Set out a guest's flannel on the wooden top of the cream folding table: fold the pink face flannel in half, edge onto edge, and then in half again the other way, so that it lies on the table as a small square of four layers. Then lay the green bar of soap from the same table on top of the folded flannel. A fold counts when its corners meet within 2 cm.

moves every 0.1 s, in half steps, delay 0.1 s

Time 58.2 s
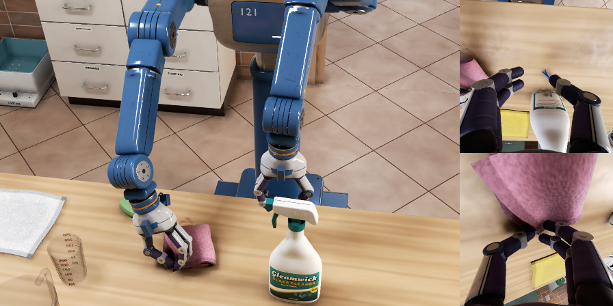C541 R458772477530592475593466485007t500490642i512518646m488510644e451677566 L518746494500600500598500481040t500530645i512472647m488472647e539644566

Rt500501500i500491498
Rt500500501i500492498m500500501
Rt500499501i500493498m500501501
R505524539509498505500t500498501i500494498m500502501
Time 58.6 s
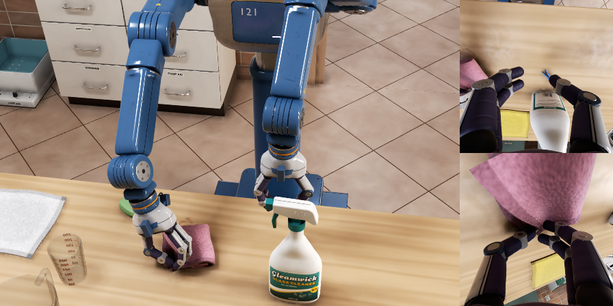C541 R458772477530592475593466485006t500490642i512518647m488509644e451677566 L518746494500600500598500481040t500530645i512472647m488472647e539644566

R504522537511498517500t500493502i500498499m500506501
R504522537513498526500t500489503i500502500m500510502
R504522540512500528500t500488502i500504500m500511501
R504522540513500523500t500489502i500504501m500508501
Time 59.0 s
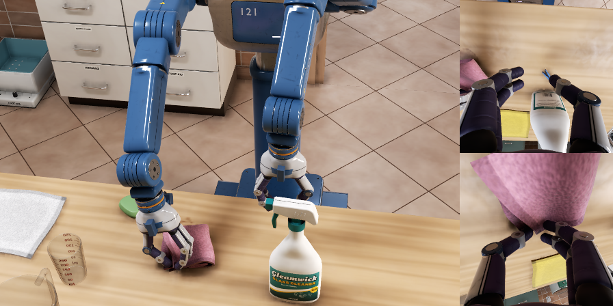C541 R457771477518596478597478486016t500484644i512519646m488516646e454676566 L518746494500600500598500481040t500530645i512472647m488472647e539644566

R504524540511500514500t500491501 L498498504
R504526540509500508500t500494501i500503501
Rt500495501
R504526540t500497501
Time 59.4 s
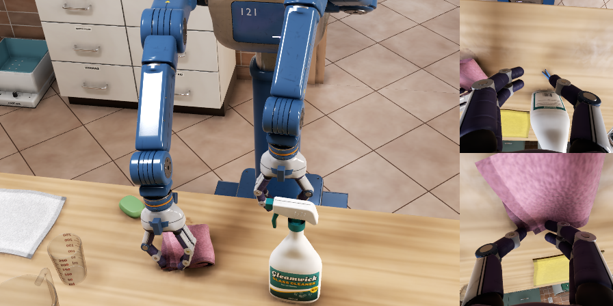C541 R457771477509597479598488485029t500475645i512521646m488522647e458675566 L518746494500600500598500481040t500530645i512472647m488472647e539644566

hold
Rt500502499i500500501m500498499
Rt500506498i500497500m500495499
Rt500507498
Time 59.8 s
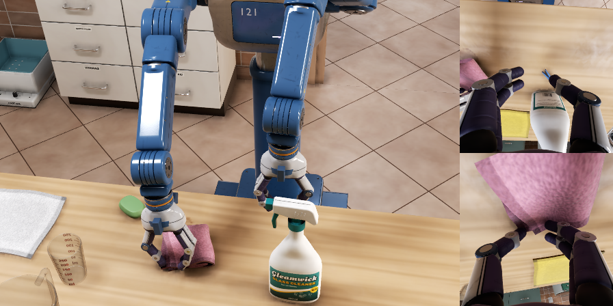C541 R457771477509597479598488485029t500476645i512521646m488521646e458675566 L518746494500600500598500481040t500530645i512472647m488472647e539644566

hold
hold
R503510539t500500501
R505494539508502501500t500499501m500501500
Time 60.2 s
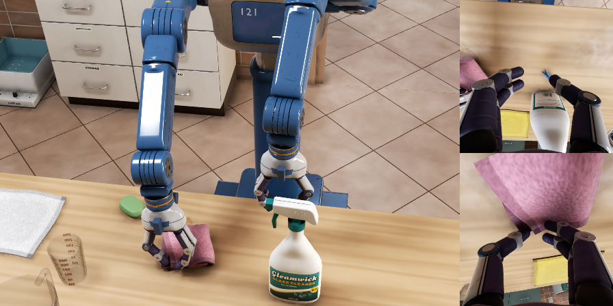C541 R457771477509597479598488485020t500481644i512521646m488517646e458675566 L518746494500600500598500481040t500530645i512472647m488472647e539644566

R513490538510508503500t500498501
R520496538511514504500
R524504540511516504500t500496501i500503501m500505501
R524510540511516504500t500497501m500504501
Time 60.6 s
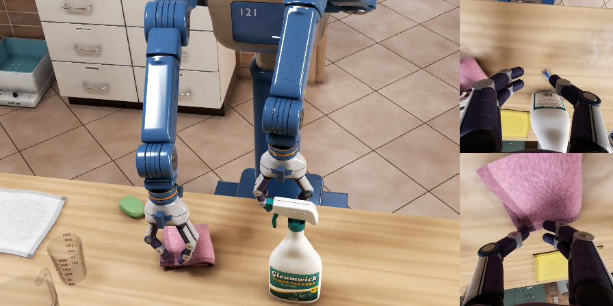C541 R459766478505598480597490478021t500480645i512518646m488518646e461671567 L518746494500600500598500481040t500530645i512472647m488472647e539644566

R515514539
Ri500502500
hold
R502516532
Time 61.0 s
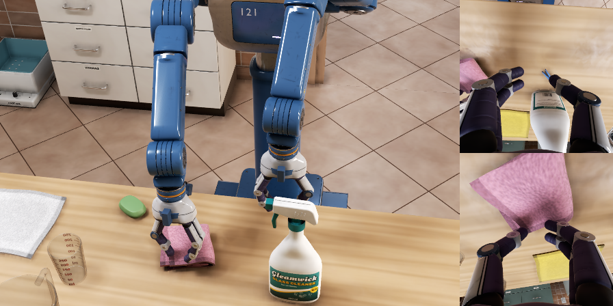C541 R462765479502598481596492472027t500477646i512521647m488521646e463670567 L518746494500600500598500481040t500530645i512472647m488472647e539644566

R505520532505500496500
R510530533504500492500
R509538534504500492500
R505540532
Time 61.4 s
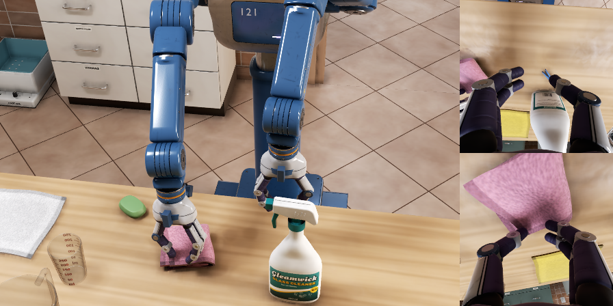C541 R463767479505598480595489472027t500477646i512522647m488521647e463670567 L518746494500600500598500481040t500530645i512472647m488472647e539644566

R504538530
R504534530
R505530535
R503524536t500499500
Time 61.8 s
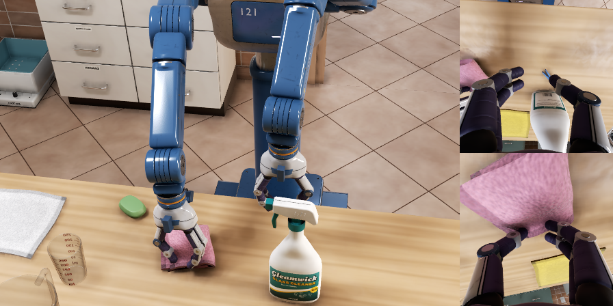C541 R463770478506598479595488472027t500478645i512522646m488521647e462674566 L518746494500600500598500481040t500530645i512472647m488472647e539644566

hold
hold
hold
L499498506
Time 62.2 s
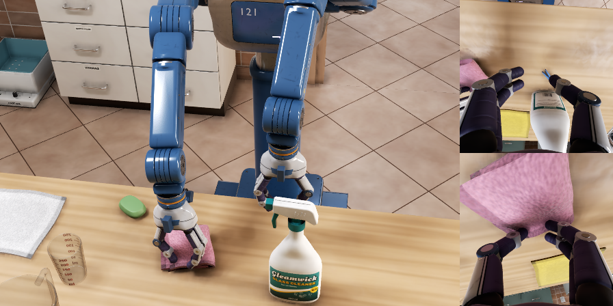C541 R463770478506598479595488472027t500478645i512522646m488521647e462673566 L518746494500600500598500481040t500530645i512472647m488472647e539644566

Rt500498501
hold
Ri500500501
hold
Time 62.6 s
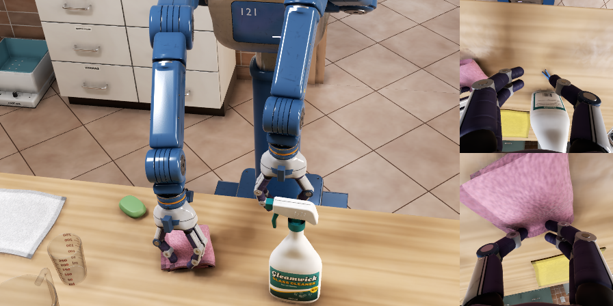C541 R463770478506598479595488472027t500477645i512522646m488521647e462673566 L518746494500600500598500481040t500530645i512472647m488472647e539644566

Ri500501501
R503524536508500497500
R502524534505500493500
R502524534505500493500t500498501
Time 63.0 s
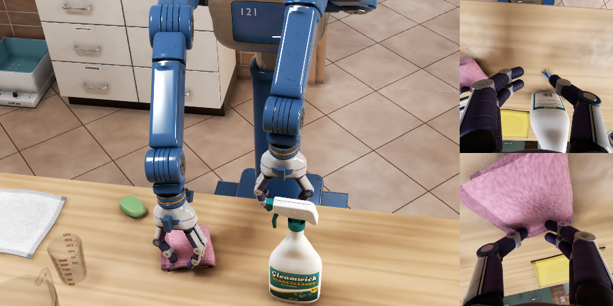C541 R463770478507598479595487472027t500477645i512522647m488521647e462673566 L518746494500600500598500481040t500530645i512472647m488472647e539644566

R503522533506500495500
hold
hold
hold
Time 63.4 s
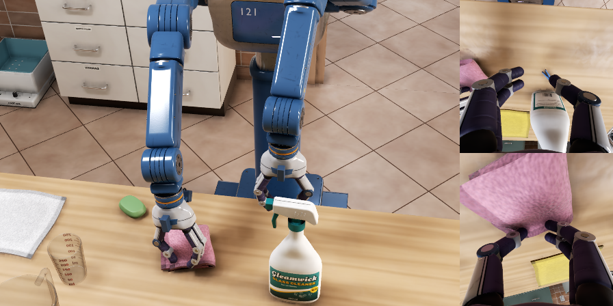C541 R463770478509597478595485472028t500477646i512522647m488521647e462673566 L518746494500600500598500481040t500530645i512472647m488472647e539644566

Rt500501500i500498500m500498500
R502524534508498497500t500503499i500497499
R499524534505498493500t500508498i500494499m500495499
R497522535504500492500t500511496i500491497m500492497
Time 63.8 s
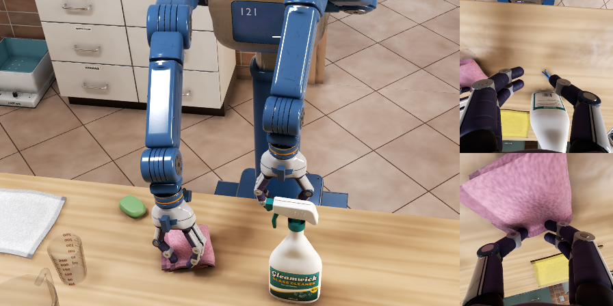C541 R463770478510597478595484473025t500478645i512521647m488520646e461673566 L518746494500600500598500481040t500530645i512472647m488472647e539644566

R499522534505500493500t500510497
R502522532506500495500t500507498i500492498m500494498
Rm500497500
Rt500502500
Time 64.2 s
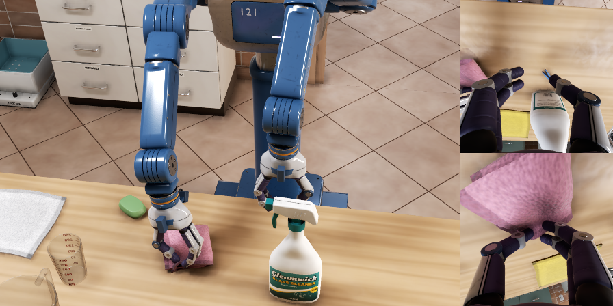C541 R462771478513596477594480473010t500487642i512517645m488513644e460673566 L518746494500600500598500481040t500530645i512472647m488472647e539644566

R503520533t500501501i500496499m500500501
Rt500499501i500497500m500501501
Rt500498501i500498500m500502501
Rt500497501m500502501
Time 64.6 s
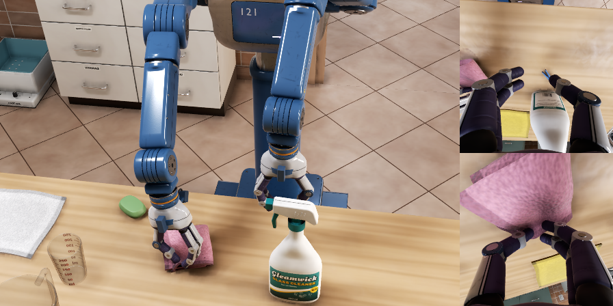C541 R462771478514596477594480473011t500487643i512517646m488513645e459673566 L518746494500600500598500481040t500530645i512472647m488472647e539644566

R505520535509500508500t500497502i500498500
R506520536515500522500t500497502i500499500m500502501
R507522538519498531500t500497502
R505522542519500533500
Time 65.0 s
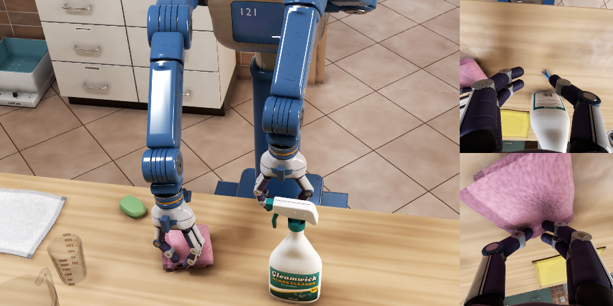C541 R462770478505598480596490472013t500486644i512517646m488515646e462673566 L518746494500600500598500481040t500530645i512472647m488472647e539644566

R503522546519500533500
R502520547518500529500
R499520547515500519500
R497522548
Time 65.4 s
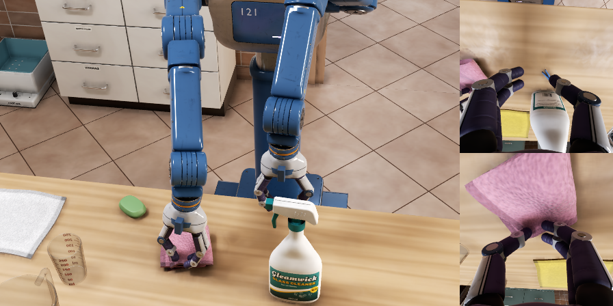C541 R463770478485598487595511472015t500484645i512516646m488516646e468680566 L519746494500600500598500481040t500530645i512472647m488472647e539644566

hold
hold
R498514545505500496500
R495504545503502490500t500498500i500501501m500501500
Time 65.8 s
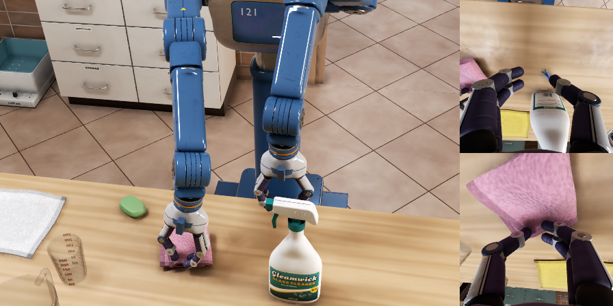C541 R463770479484598487595512472015t500484645i512516646m488516646e469681566 L518746494500600500598500481040t500530645i512472647m488472647e539644566

R492494542500502487500t500495500i500504501m500504500
R493490539500502487500t500493500i500507500m500507500
R492488535497502487500t500494500i500506500
R488490533496502485500t500496500
